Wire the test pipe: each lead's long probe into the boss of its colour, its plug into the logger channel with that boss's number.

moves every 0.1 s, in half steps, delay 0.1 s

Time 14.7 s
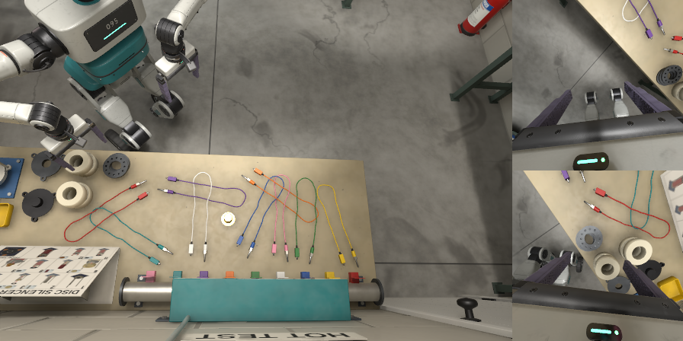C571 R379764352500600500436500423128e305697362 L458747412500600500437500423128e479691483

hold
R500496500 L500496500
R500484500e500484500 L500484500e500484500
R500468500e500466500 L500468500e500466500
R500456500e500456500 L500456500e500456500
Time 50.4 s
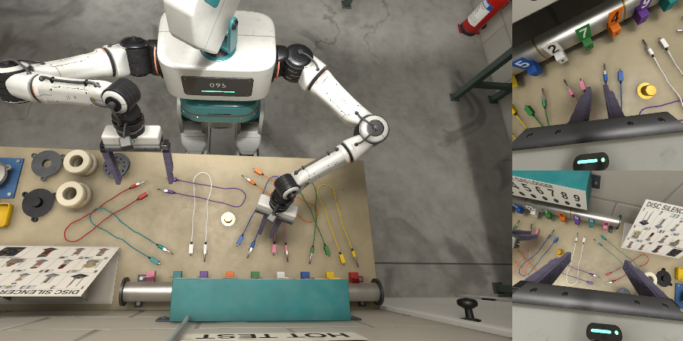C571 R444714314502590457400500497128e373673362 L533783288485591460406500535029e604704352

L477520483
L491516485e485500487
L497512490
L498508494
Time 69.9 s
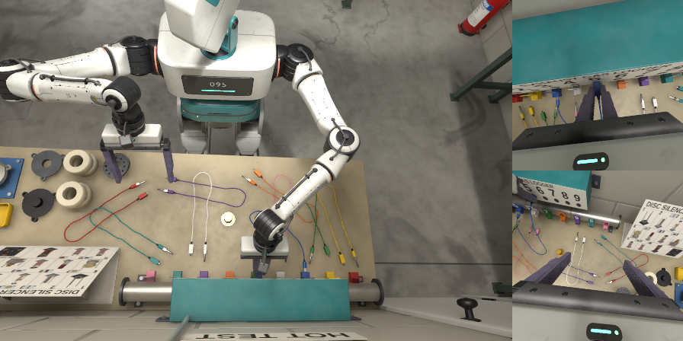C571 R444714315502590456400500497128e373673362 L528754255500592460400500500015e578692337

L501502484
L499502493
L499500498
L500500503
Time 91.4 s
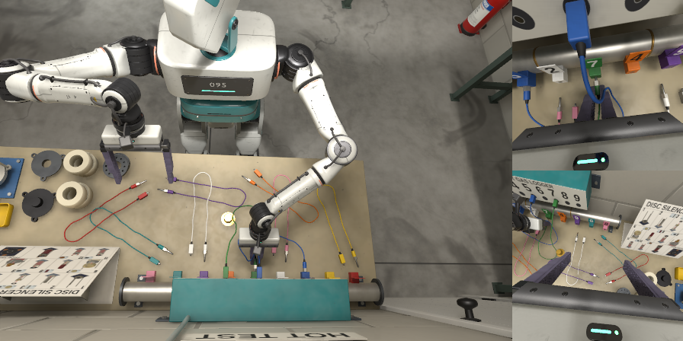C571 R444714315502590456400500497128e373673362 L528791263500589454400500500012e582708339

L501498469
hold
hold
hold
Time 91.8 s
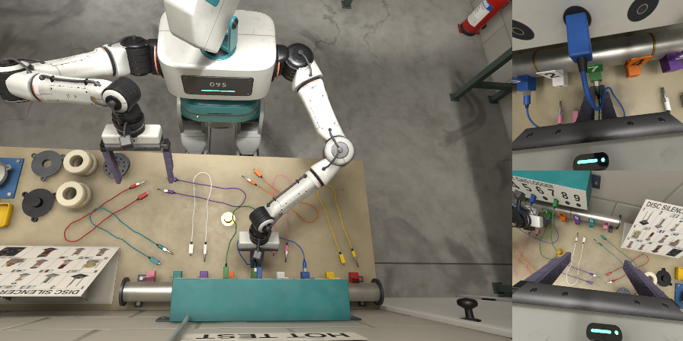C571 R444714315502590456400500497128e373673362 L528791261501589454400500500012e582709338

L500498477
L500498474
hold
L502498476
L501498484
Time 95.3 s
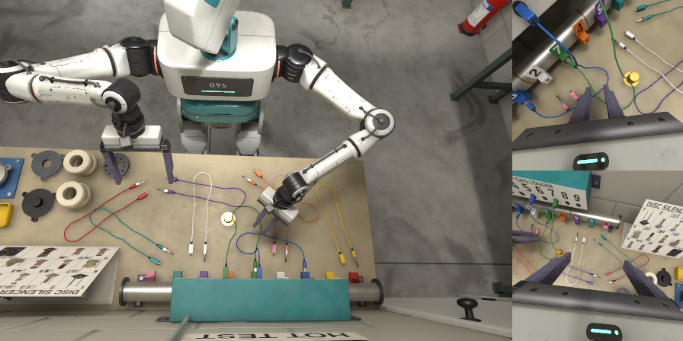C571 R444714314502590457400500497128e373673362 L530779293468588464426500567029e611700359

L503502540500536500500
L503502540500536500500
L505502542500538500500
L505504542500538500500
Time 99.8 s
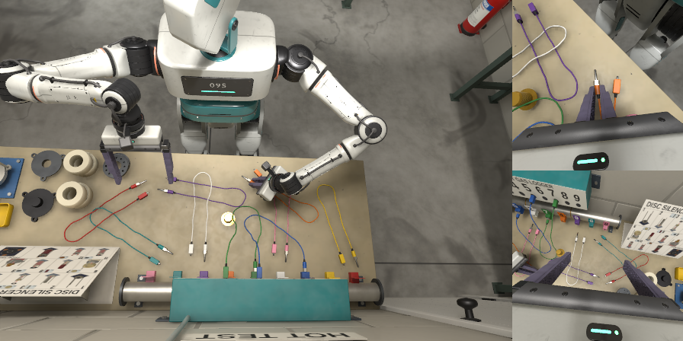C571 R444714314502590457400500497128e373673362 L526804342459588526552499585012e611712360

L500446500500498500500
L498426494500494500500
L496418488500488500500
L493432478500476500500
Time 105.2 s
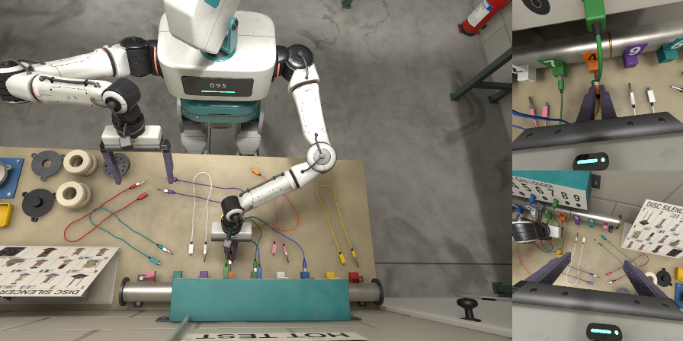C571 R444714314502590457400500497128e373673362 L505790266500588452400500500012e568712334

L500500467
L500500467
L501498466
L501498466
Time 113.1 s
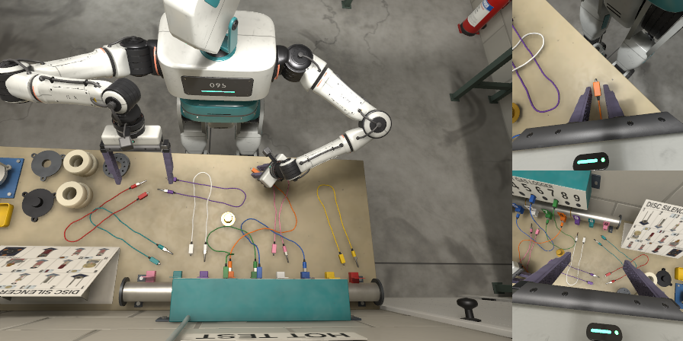C571 R444714314502590457400500497128e373673362 L530804354466590525559500581029e615711365

hold
hold
hold
hold
hold
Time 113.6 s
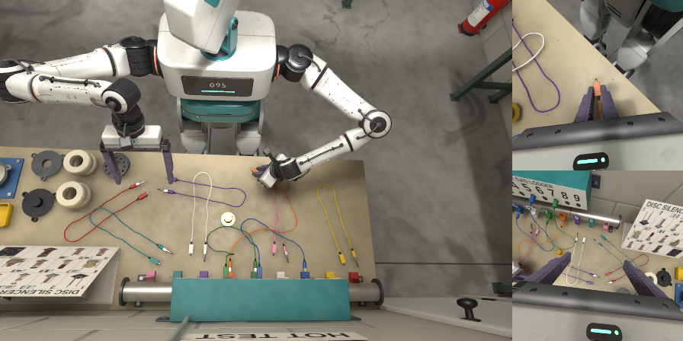C571 R444714314502590457400500497128e373673362 L530804353466590525559500581015e615711365

hold
hold
L500474500
L500446500
L498418497500496500500
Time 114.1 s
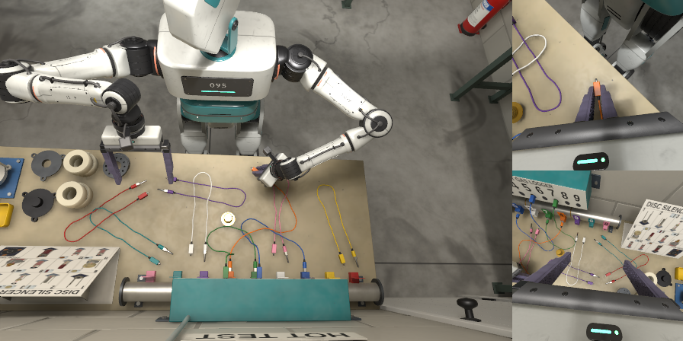C571 R444714314502590457400500497128e373673362 L530798353466591525559500581015e616709367

L492400493501490502500
L487394487501480502500e513460517
L481396479501472502500e509458511
Re500500500 L478400474502466503500e505462509
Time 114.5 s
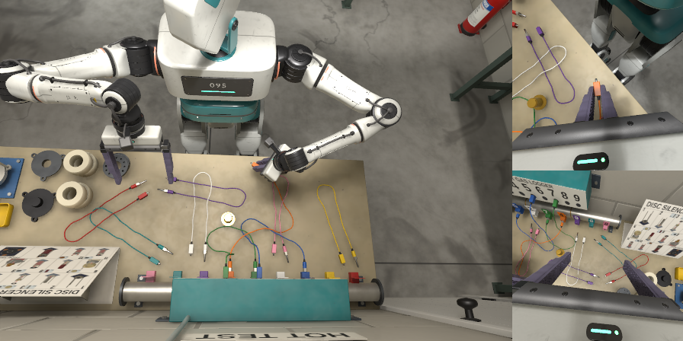C571 R444714314502590457400500497128e373673362 L528779351462590521549500587015e618703370

L476402473502464503500e503462508
L476402473502462503500
L475402471501462502500
L474404472500464503500
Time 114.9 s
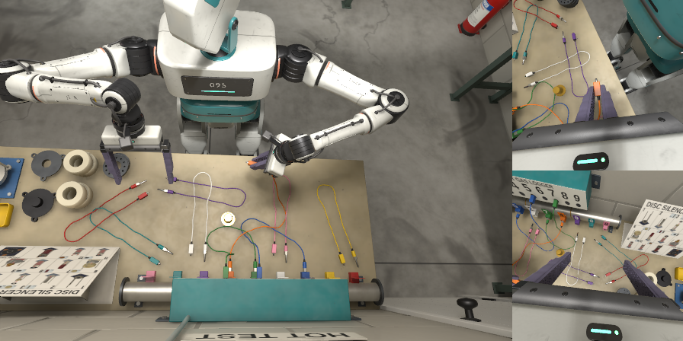C571 R444714314502590457400500497128e373673362 L522754344456590509519500598015e619693371

L474404472500464503500
L476404473501462504500e485454494
L475402471501462504500e485450494
L475402471500464503500e479448489
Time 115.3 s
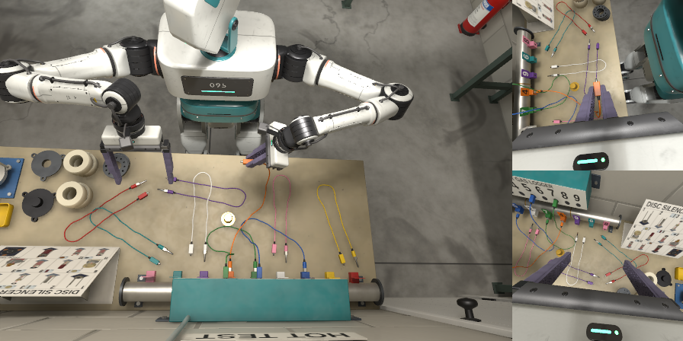C571 R444714314501590457400500497128e373673362 L516732338454588495491500600015e616683370

L476406473501464502500e475448487
L483420468500462503500e475452491
L491438462498462501500
L500466454498462501500
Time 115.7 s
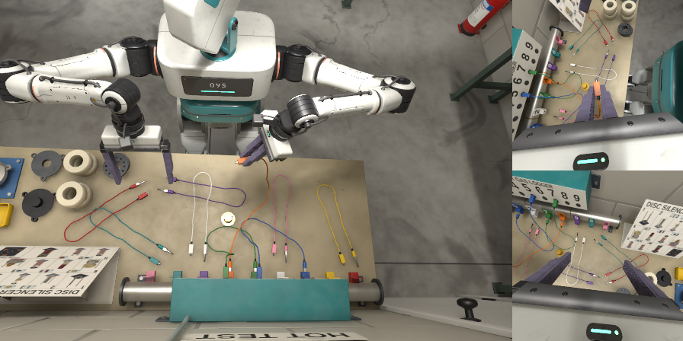C571 R444714314502590457400500497128e373673362 L512714331456588482463500593015e611672368

L511494446500462500500
L522520437500464500500
L531538433500464500500
L536550432502462499500e499506496
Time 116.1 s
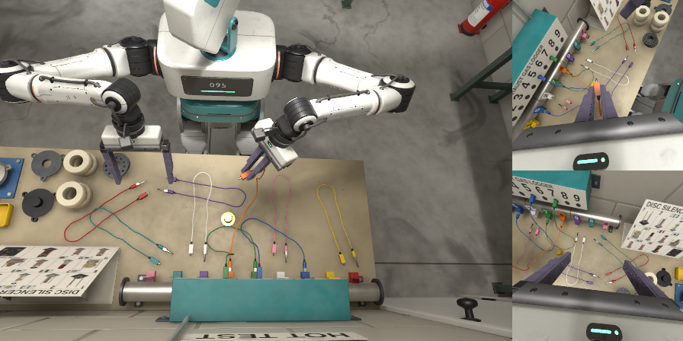C571 R444714314502590457400500497128e373673362 L516716320462588472441500581015e609671366

L536552432500462497500
L534550430500462497500
L534552430502462499500
L537552431500462500500
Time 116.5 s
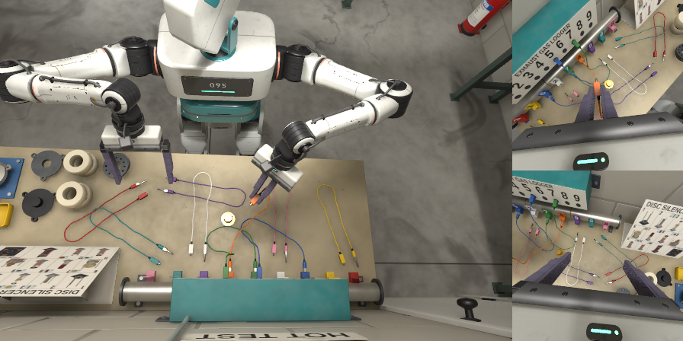C571 R443714314502590457400500497128e373673362 L523727304472589464420500561015e608673364

L536552432499462498500
L533550431500464497500e479504473
L534550430502464499500e475504471
L536550432502462499500e474510470
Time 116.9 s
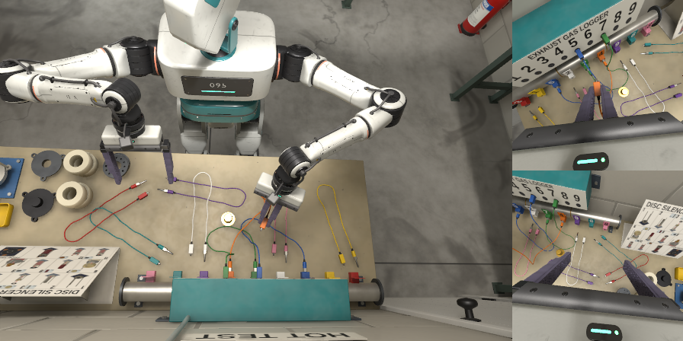C571 R444714314501590457400500497128e373673362 L531739289484590459407500536015e605675359

L536550432500462500500e473514468
L532546437500466500500
L527540444500472500500
L520532451500478500500
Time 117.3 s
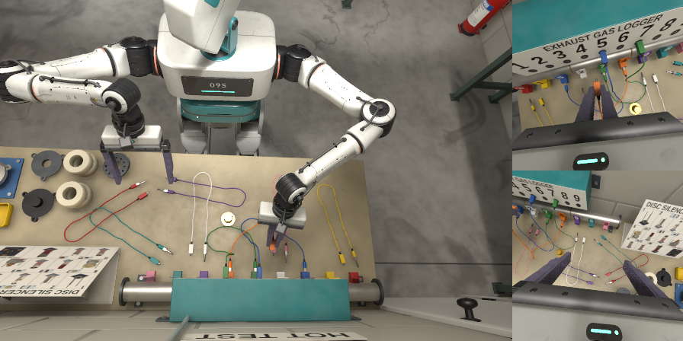C571 R444714314501590457400500497128e373673362 L538750274496590457400500509015e599678352

L514522459500486500500
L505512468499494498500
L500504477
L501502484
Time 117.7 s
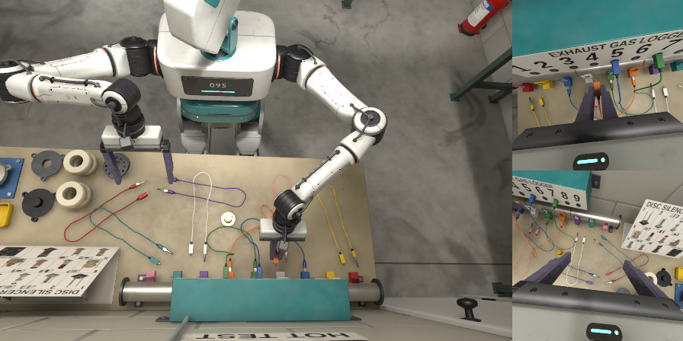C571 R444714314502590457400500497128e373673362 L540754265500590457400500500015e593682346

L500500490
L499500496
hold
hold
L501500482501498502500
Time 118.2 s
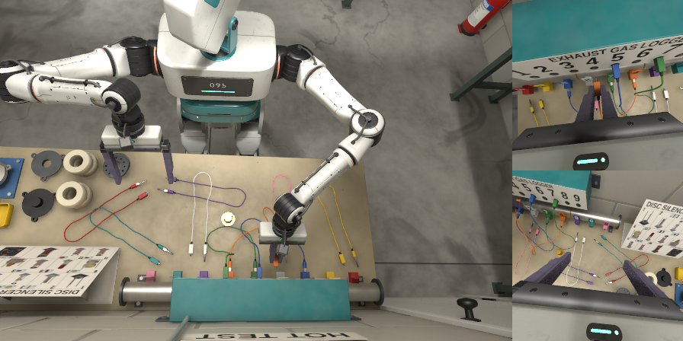C571 R444714314502590457400500497128e373673362 L540754264500590457400500500015e593682346

L500498464
L499500466
L499500476e483498491
L500498480
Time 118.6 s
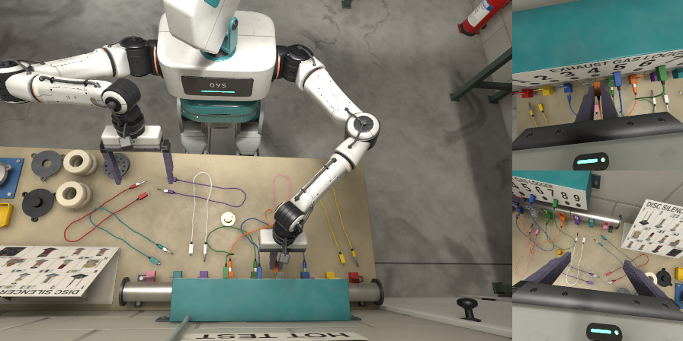C571 R443714314502590457400500497128e373673362 L540754258500591458400500500015e588683343

L498498481
L497498477
L499500473
hold
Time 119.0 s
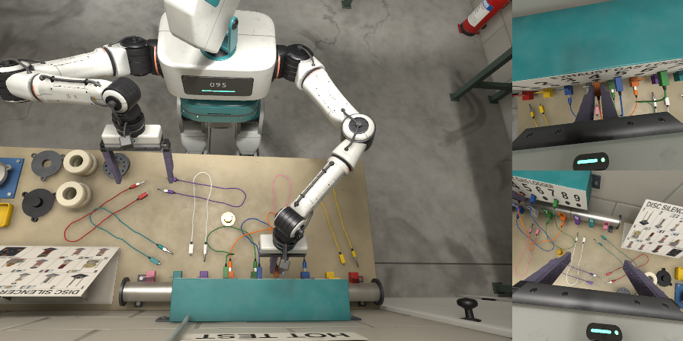C571 R444714315502590456400500497128e373673362 L541754256501591460400500499015e585684341

L500500477
hold
hold
L498500478
L499500476
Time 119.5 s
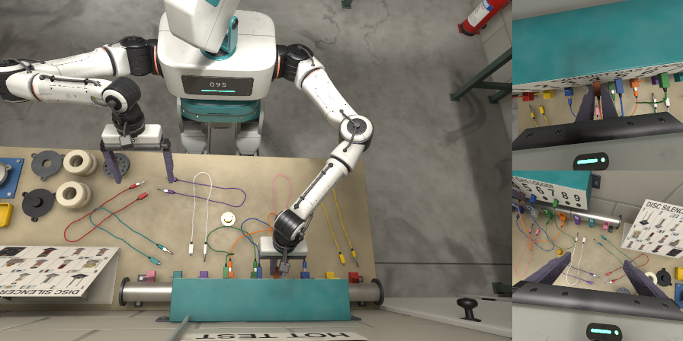C571 R444714315502590456400500497128e373673362 L541754255500591459400500499015e585684341

hold
hold
L498500484
L498500494
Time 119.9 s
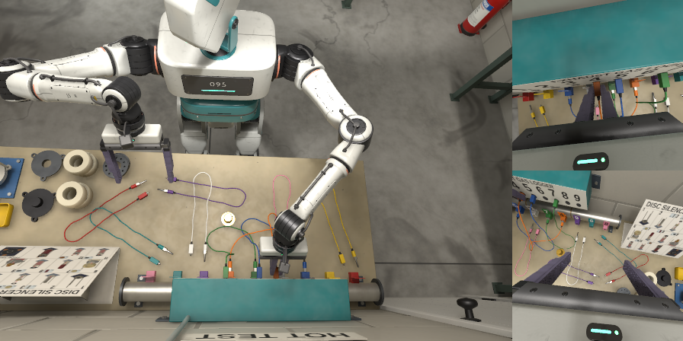C571 R444714315502590456400500497128e373673362 L541754255500591459400500499015e585684341

L499500498
L497500502
L497498502
hold
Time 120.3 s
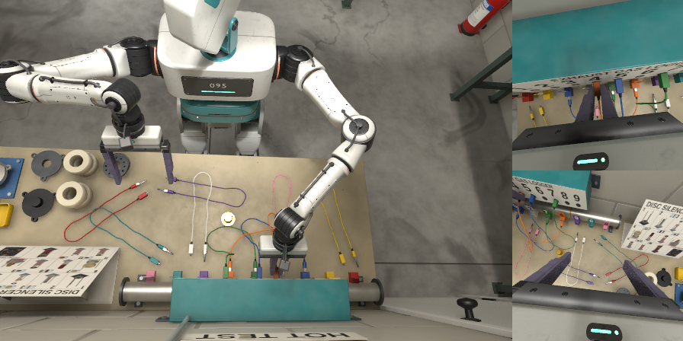C571 R444714314502590457400500497128e373673362 L541754255500590457400500499015e587684342

hold
L497498502500500500514
hold
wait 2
L501488507
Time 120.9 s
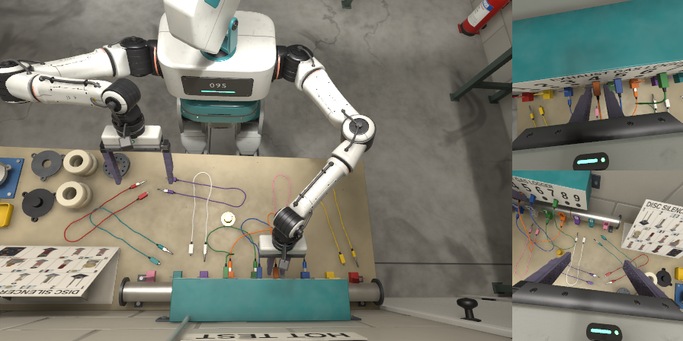C571 R443714314502590457400500497128e373673362 L540754255500590457400500499029e587683342

L501466517
L502448529
L499444538e520466522
L496454546e522468526
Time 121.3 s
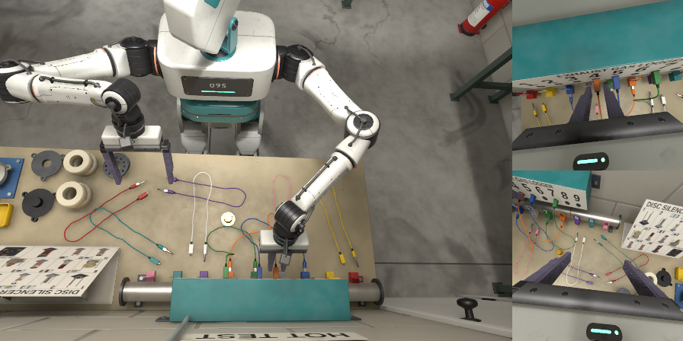C571 R444714314502590457400500497128e373673362 L540748259500590457400500499029e589680344

L493470559e526476528
L488480570e526480528
L486484577e526482528
L487488568e521486524
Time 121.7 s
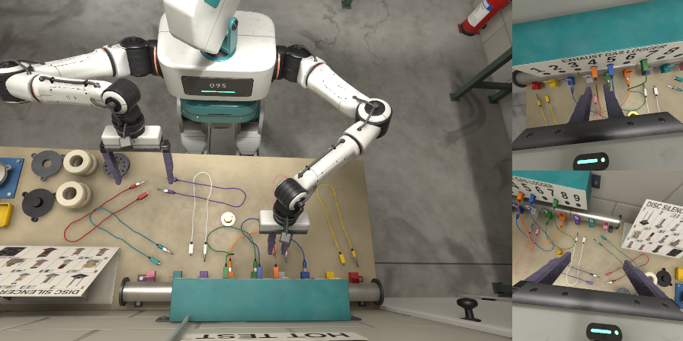C571 R444714314502590457400500497128e373673362 L539740272500590457400500499029e595674350

L491492550e513488517
L493496531
L497498512
L500500503
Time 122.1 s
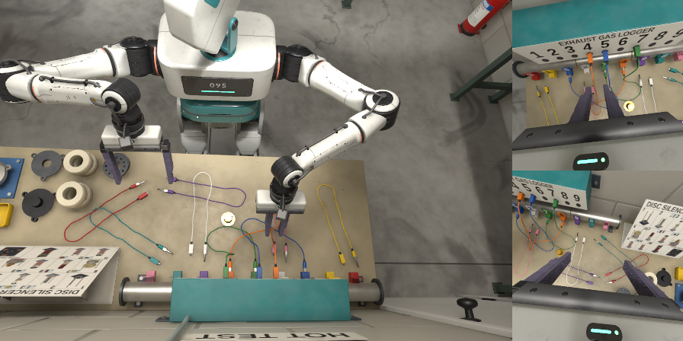C571 R444714314502590457400500497128e373673362 L537738283500590457400500499029e599672354

hold
hold
B499500496
B496500483
B492500465
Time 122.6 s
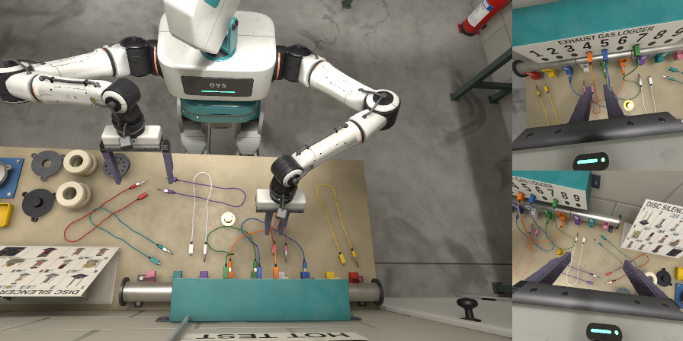C571 R443714314501590457400500498128e373673363 L536738283500590457400500500029e598672354

R497500502 L496498501 B488501450
B486501441
R498498501 B485501438
L500500500 B486500441
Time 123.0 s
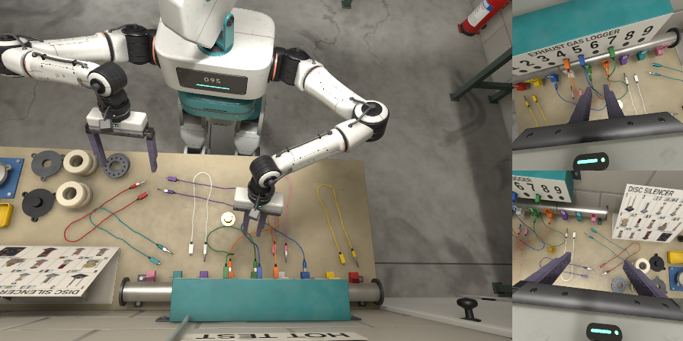C571 R429714327495590457401500512128e366673384 L517738283494590458401500513029e588672344

R500500500 B489500451
B493500467
L503502498 B497501485
R503500498 L506502498
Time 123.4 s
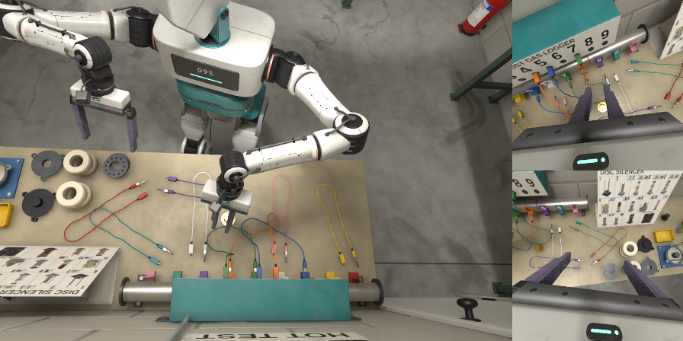C571 R415714343489590458404501527128e362673410 L495737286488590459404500529029e575672335

R503500498
hold
hold
hold
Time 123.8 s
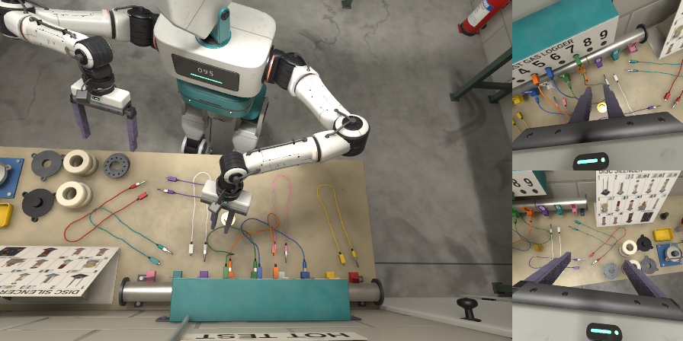C571 R416714342489590458404500527128e362673409 L496738286488590459404500529029e576672335

hold
R485516487500498500460
R468534475500496500460
R451552462500494500460
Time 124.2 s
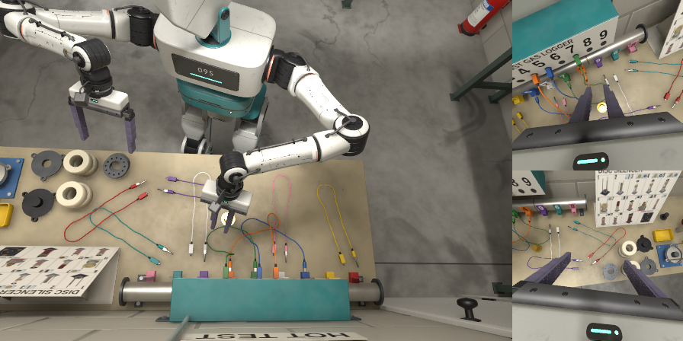C571 R412718340489590458403500525128e361676410 L496738286488590459404500529029e576672335

R439562454500492500500
R434566450500492500460
R432568449498492501460
R434568447498492501460
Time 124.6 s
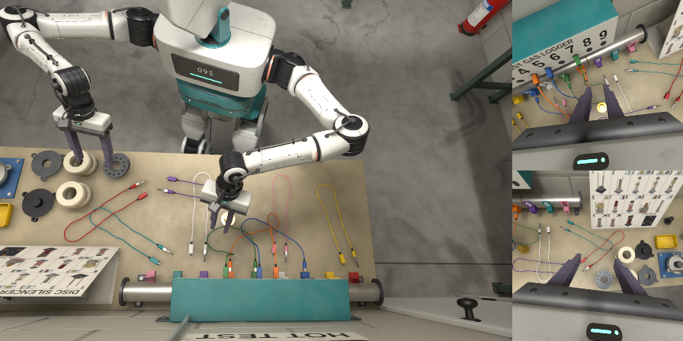C571 R400730331492590458402501520069e358684413 L496738286488590459404500529029e576672335

R435568449500492500470
R434568447498492501500e497520502
R434568447498492501500
R434566447498492501500
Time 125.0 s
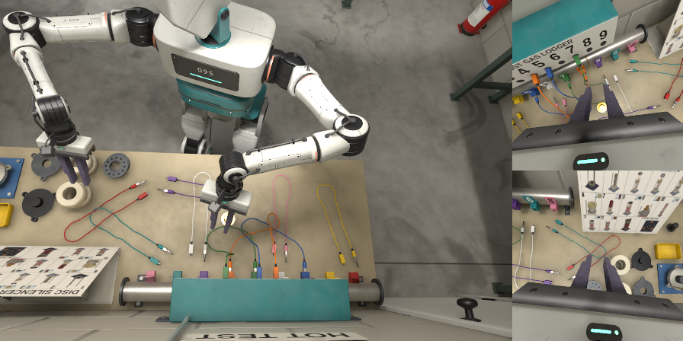C571 R384747319495591458401500513029e356692415 L496738286488590459404500529029e576672335

R434568447498492501500
R434568447498492501500
R436568446500492500500
R436566446500492500500
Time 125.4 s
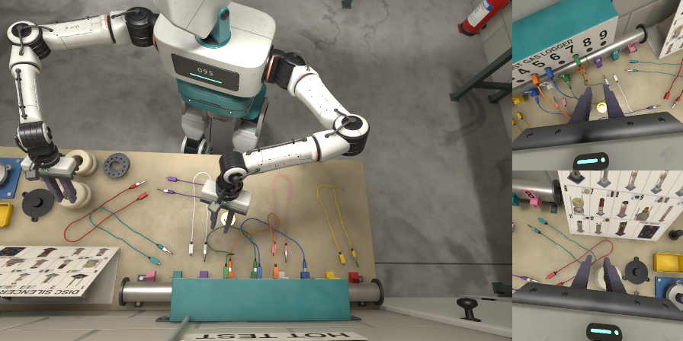C571 R369763308498591458400500507029e357698409 L496738286488590459404500529029e576672335

R437566448498492501500
R442562451498494501500
R448558456498494501500
R464554467
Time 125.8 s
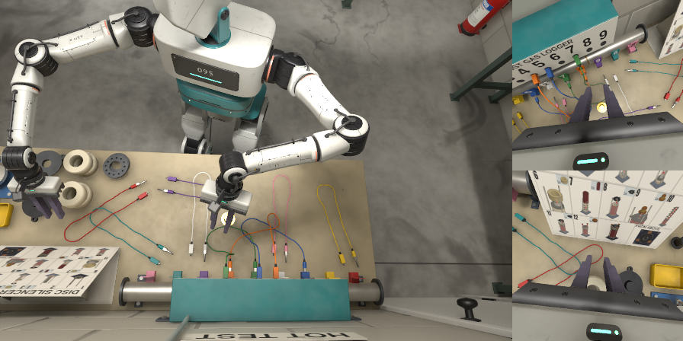C571 R357775299499591458400500502029e360703402 L496738286488590459404500529029e576672335

R480550480e515520473
R491536489e509512483
R498524494e505510494
R502516499e502508496
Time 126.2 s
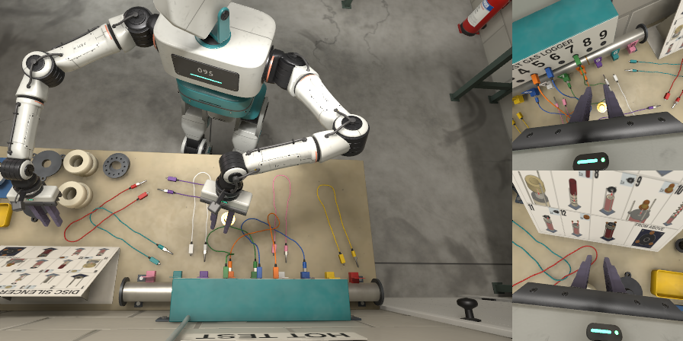C571 R352785295500591458400500501029e364708396 L496738286488590459404500529029e576672335

R502510499e502504499
hold
R500500500500498500500
hold
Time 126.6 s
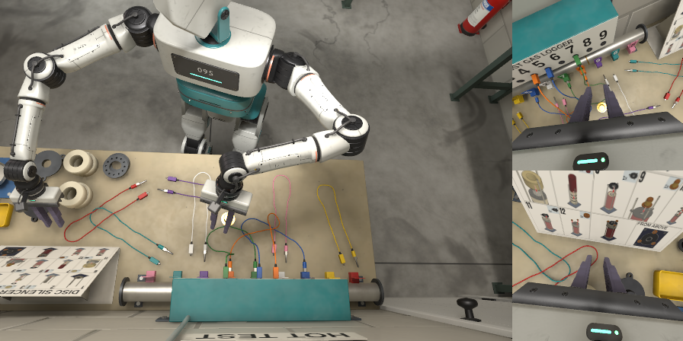C571 R352787295500591458400500500029e364709396 L496738286488590459404500529029e576672335

hold
hold
R500524487500502500493
R502546476
R504562472499500498500
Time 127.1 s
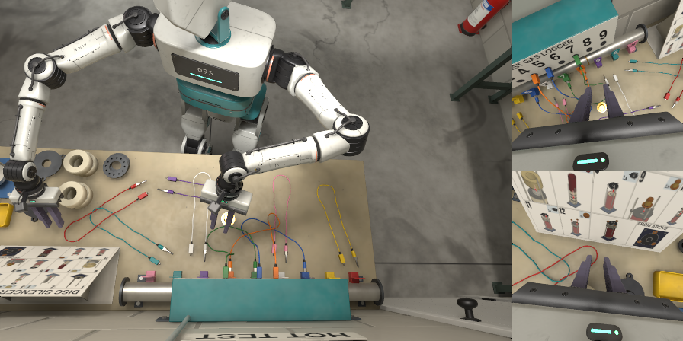C571 R352790293500591458400500501029e367712392 L496738286488590459404500529029e576672335

R500564474
R501556484
R499540493
R499520498
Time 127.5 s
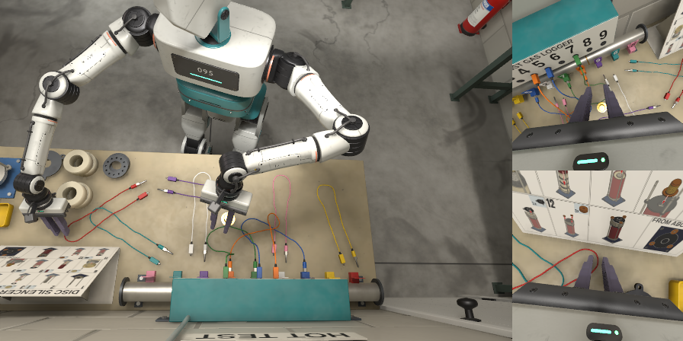C571 R353803289500590457400501500022e373719386 L496738286488590459404500529029e576672335

R499506498
hold
R500500500500500500478
hold
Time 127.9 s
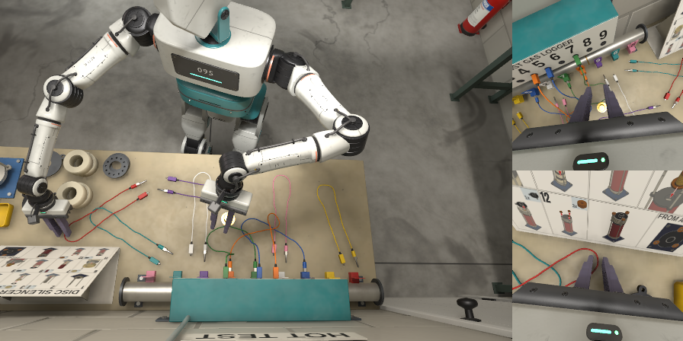C571 R352805289500590457400500500022e374720386 L496738286488590459404500529029e576672335

hold
hold
hold
hold
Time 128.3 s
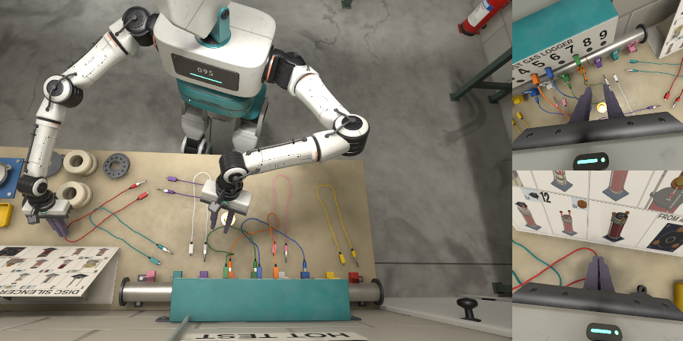C571 R352805289500590457400500500002e374720386 L496738286488590459404500529029e576672335

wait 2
R500474500
R501446502
R509420505e470450526
R521408511497500500500e461442535
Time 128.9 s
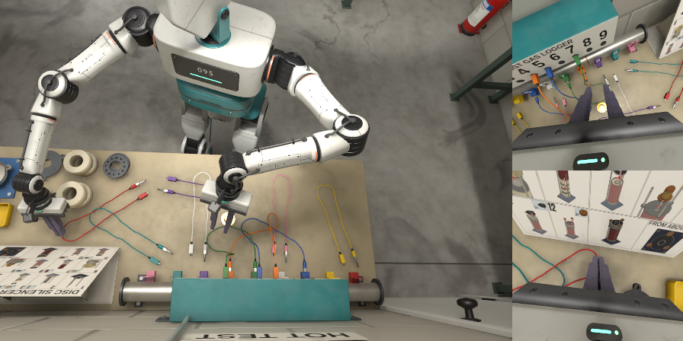C571 R353797289500590457400500501002e371717387 L496738286488590459404500529029e576672335

R533406520494500499500e458444547
R546410527494500499500
R555412531494498499500
R557414531493498498500
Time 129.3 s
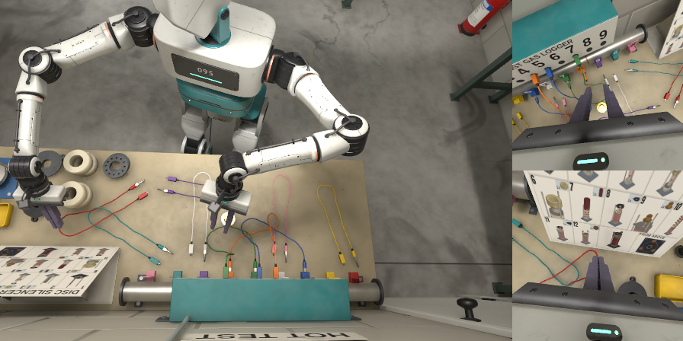C571 R361776293499588453400500501002e363705397 L496738286488590459404500529029e576672335

R556414530492500499500
R556414530492500499500
R555414531492498499500
R552412528492498499500e492470526
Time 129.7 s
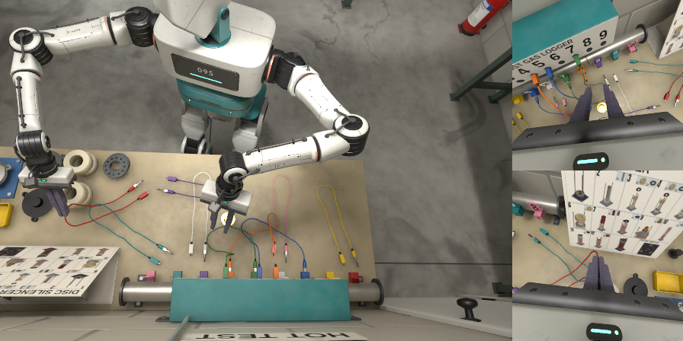C571 R373757300499585447400500501002e358698408 L496738286488590459404500529029e576672335

R547408524492500499500e496466521
R539404521492500499500
R529398515492498499500
R520396512492498499500
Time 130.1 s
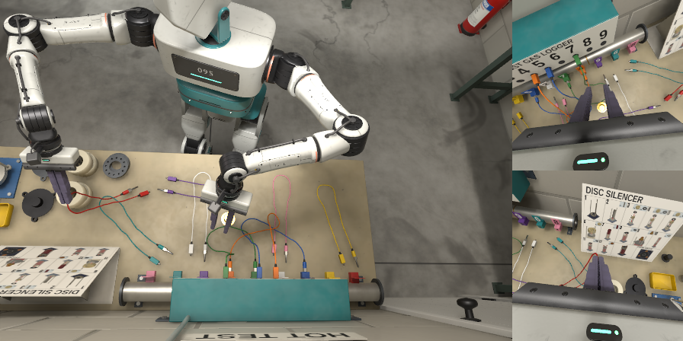C571 R383736305500581441400500501002e356692414 L496738286488590459404500529029e576672335

R511394507490500500500
R504392502490500500500
R502392499489500499500e506468501
R502396499489500499500e507466499
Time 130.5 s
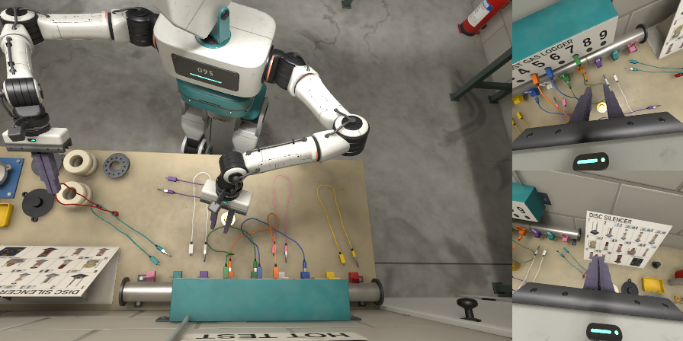C571 R385710306500576434400501500002e357685415 L496738286488590459404500529029e576672335

R500408500490500500500
R500424500493500501500
R500444500494500499500
R500462500496500501500
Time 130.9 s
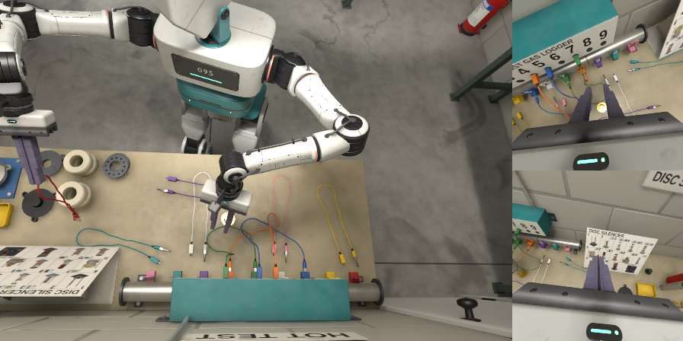C571 R385694306500572431400501500002e358680414 L496738286488590459404500529029e576672335

R500480500
hold
hold
hold
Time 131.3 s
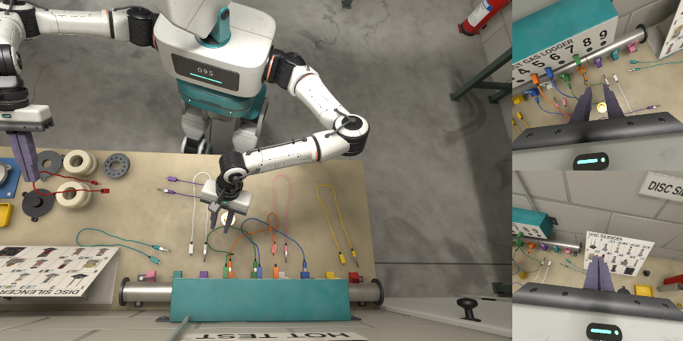C571 R385690306500571430400500500002e359679413 L496738286488590459404500529029e576672335

hold
hold
hold
hold
